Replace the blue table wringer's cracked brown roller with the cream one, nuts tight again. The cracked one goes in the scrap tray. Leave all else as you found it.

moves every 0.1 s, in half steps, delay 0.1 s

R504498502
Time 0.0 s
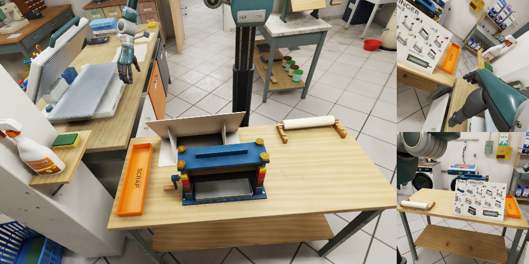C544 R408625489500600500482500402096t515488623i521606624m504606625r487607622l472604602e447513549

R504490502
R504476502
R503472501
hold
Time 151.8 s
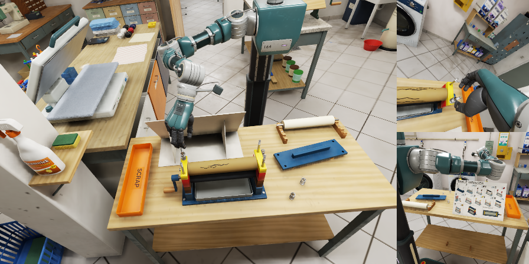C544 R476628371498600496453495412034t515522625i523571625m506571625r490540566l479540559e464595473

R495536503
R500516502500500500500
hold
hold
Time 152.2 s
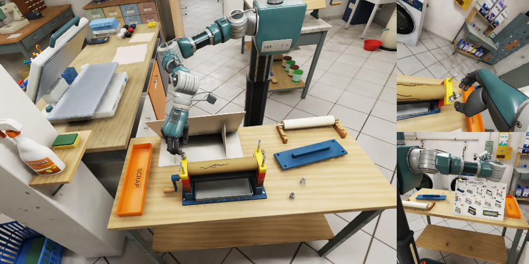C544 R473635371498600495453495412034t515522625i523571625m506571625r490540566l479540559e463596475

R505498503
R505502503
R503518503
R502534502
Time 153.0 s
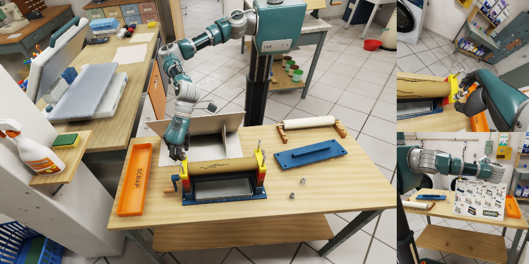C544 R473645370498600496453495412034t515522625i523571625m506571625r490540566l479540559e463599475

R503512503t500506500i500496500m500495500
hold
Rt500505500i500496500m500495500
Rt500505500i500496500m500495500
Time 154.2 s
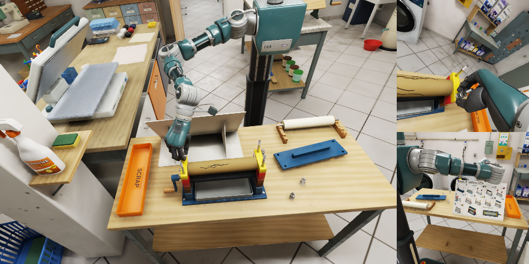C544 R473647371498600495453495412013t515532625i524559626m507561626r490540566l479540559e464600475

Rt502517495i499496498m499491497
Rr500500497l501500497
Rt501514496i499494498r500500497
R502492502l501501498
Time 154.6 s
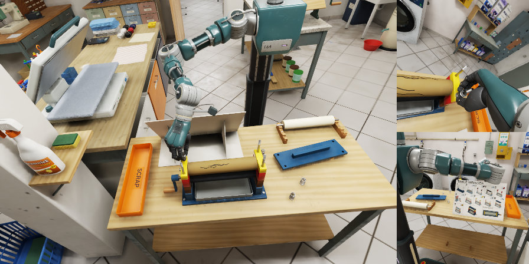C544 R473647371498600495453495412010t516535625i524560625m506559626r490540563l479540557e464600475

R502476502r500500497l500500498e498486498
R502456502
R503438503r500500497l500500498
R505430503
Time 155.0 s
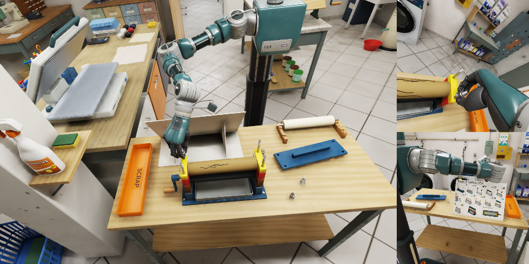C544 R473642371498600495453495412010t516535625i524560625m506559626r491540560l479540554e463598475

R502428502r500501498l500501498
R504432501500498500500
R522450507500496500500
R545468517500490500500t499513496r499501499l500501499
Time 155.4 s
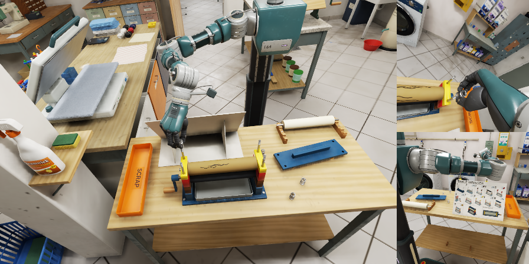C544 R473628371498600495454495412010t516535625i524560625m506559626r491541557l479541552e463595474

R579484531500484500500
R603492540500478500500
R623498546500474500500t500513495r500501499
R628500547500472500500t500515494i499493497m500492496e503502495
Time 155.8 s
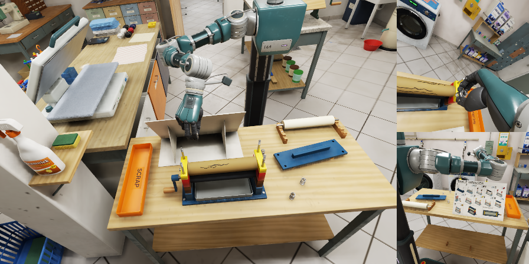C544 R490625377498600495465495407010t516535625i524560625m506559626r490542557l478542551e463594475

R629500547500472500500t500513496i499494498r500501499e506500488
R628500547502472500500t500515495i499494498
R628500547502472500500t500517494i499493498m500491496
R626502547502474500500t500519493i498492497
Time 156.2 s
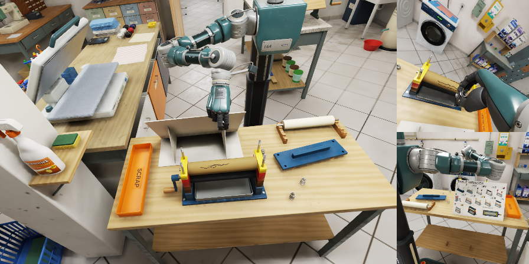C544 R515625386499600495483495402010t516535625i524559625m506559625r490543556l478542551e464595473

R624506548500472500500m500490496
R618516549500472498500
R606530550500472500500e520518471
R595544548500472500500t500513496i499495499m499492497
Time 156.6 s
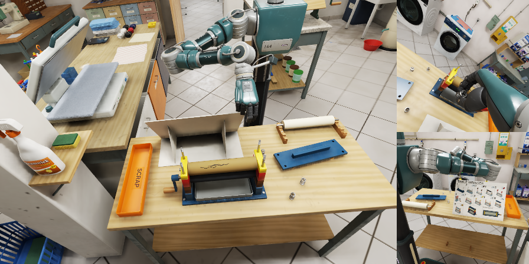C544 R539628395500600495502495400010t516535624i523559625m507559626r490543556l478542551e468599465

R582558547500472500500
R573574549502474498500
R562588549502474498500i499494498
R555602551500472500500
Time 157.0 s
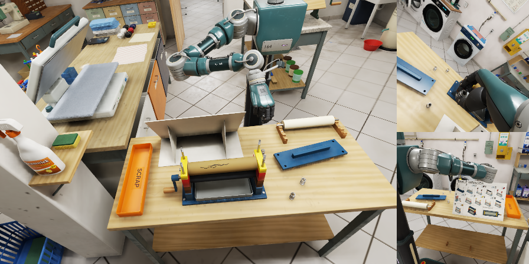C544 R553638403501600495519495402010t516535624i523560625m506559626r490543556l478542551e473605461

R546612549500472500500e505546521
R544616549500472500500
R542616550500472500500t500514495m500492496
R540618548500474500500t500513496
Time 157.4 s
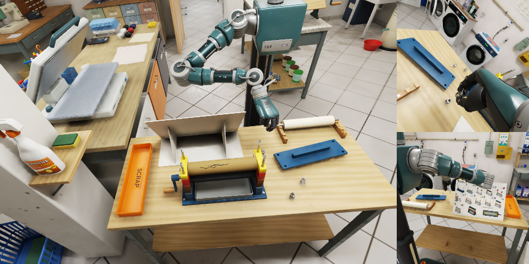C544 R563660413502600495537495407010t516535625i523559625m506559626r490543556l478542551e474615464

R534616542500478500500t500515495i499494498
R526610531500482498500t500517494i499493497m500491496e513540522
R517592519t500519493i499492496m500490495e512532516
R506572509i499492497e511524512
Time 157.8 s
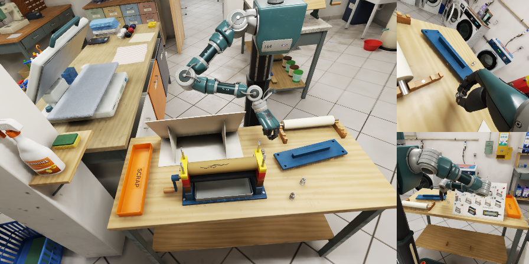C544 R570686421503600496553495415009t516535624i524559625m506559626r490543556l478542551e478625469

R503546503
R502528502t500513496i499496499m499493497
R502516500
R500514502
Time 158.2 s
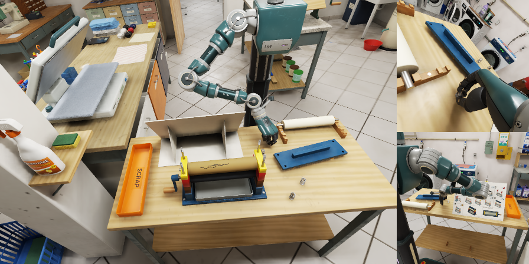C544 R571695422503600496553495415009t516535624i524559625m506559626r490543556l478542551e480629471

R500510502i498495498
R502504502
Rt500515495i499494498m500492496
R500502502500500502500t500517494i499493498m500491496
Rt500519494i499492498
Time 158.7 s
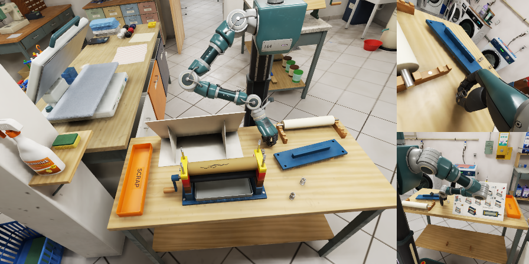C544 R571697421503600496553495415009t516535624i524559625m506559625r490543556l478542551e480630471

Ri498492497m500490496
Rt500509497i499496498m500495498
Rt500499500i500500499m500499500
Ri500501500m500501500
Rt500499500i500502501m500502500
Rt500498499i500502500
R502500502t500498500i500502500m500503500
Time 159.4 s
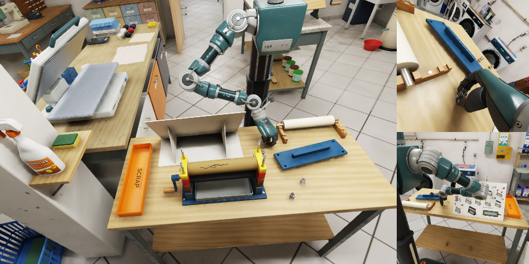C544 R571697421503600496553495415013t516533625i524561625m506560626r490543556l478542551e480630471

Rt500492500i500508500m500508500r500500503l501498502
Ri500507500m500507500r500499504l501497503
Rt499495500i500503500r500498507l500498505
hold
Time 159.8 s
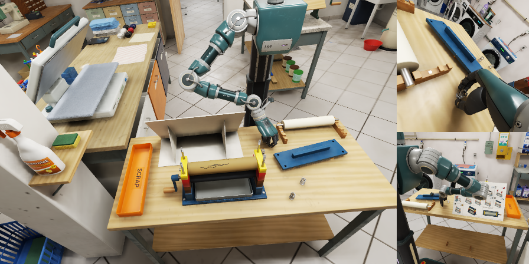C544 R571697422503600496553495415027t516526625i524568625m506567626r490542558l479540553e480630471

R502492502r500500503l500499503
R502480502r500500502l501500502
R502468502r500500502l501500502
R500462502
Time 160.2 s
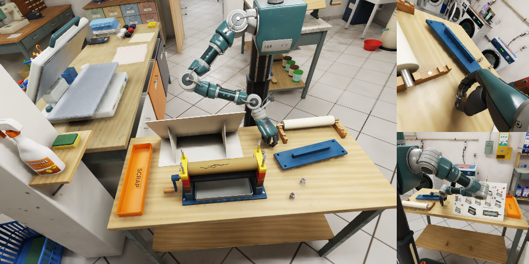C544 R571695422503600496553495415029t515525625i524568625m506569626r490541564l479538557e480630471

R500450500t500495500i500506501m500505500r500500502l500500501
R501436494t500489500i500511501m500511500l500500501
R503418477502504498500t500485500i500516500m500515500
R502408452503510493500t500483500i500517500m500517500e491458469
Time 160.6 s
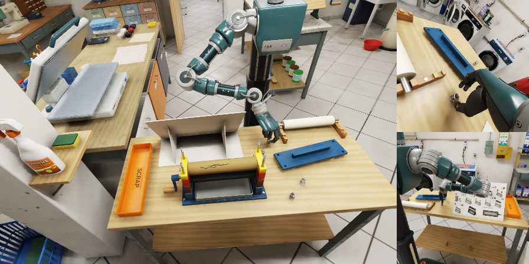C544 R571687421503600496553495415035t515522625i524572626m506572626r490541566l479539559e478626469

R498404427506514488500t500483500i500517500m500517500e496452462
R497408406507518484500t500483500i500517500m500517500e501454459
R497412396509520484500t500484498i500512499m500516499e509460457
R498414394507522484500i500508498e515464456
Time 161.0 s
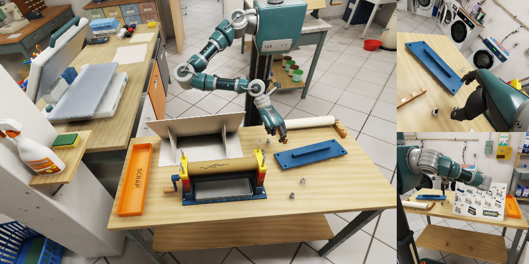C544 R570669410508600498547494412078t515501625i524594626m506594626r490541566l479539559e478618462

R499412396507522484500
R499412396507522484500
R492416399506520482500
R481424406506520482500
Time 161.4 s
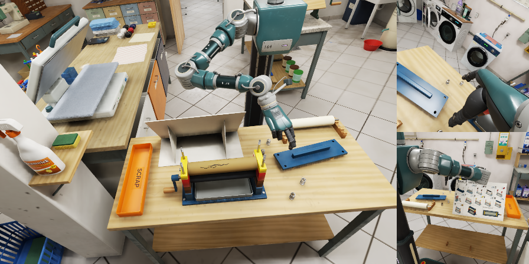C544 R570650386521598502530495405096t515488623i524603625m506606625r490541566l479539559e482611452

R457440419507522484500
R431456438507522484500
R406476458507522484500e467484528
R391490473505520485500e458486540
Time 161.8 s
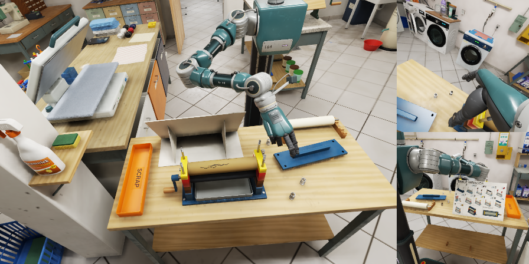C544 R562637369533594503516497401096t515488623i524603625m506607625r490541566l479539559e483606449

R404502485504516489500
R437512492503510493500
R471514498
R492508500502502498500
